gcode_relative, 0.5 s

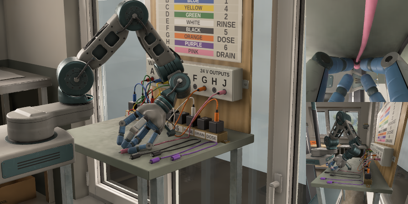R 303 -158 25, -75 16 -64, -59 -60 54, 24, tips 0 -20 156, 20 0 156, 0 23 158, -23 0 157. Base. Camera -643 -1367 523, 64 73 -23, 75 -66 -2

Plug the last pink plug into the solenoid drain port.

G91 G1 X0.0 Y0.0 Z0.0 A0.0 B0.0 C0.0 S18.8
M100 (thumb) 0.0 2.3 -1.8
M100 (index) -5.7 0.0 -2.1
M100 (middle) 0.0 -7.4 -2.0
M100 (ring) 6.4 0.0 -2.0
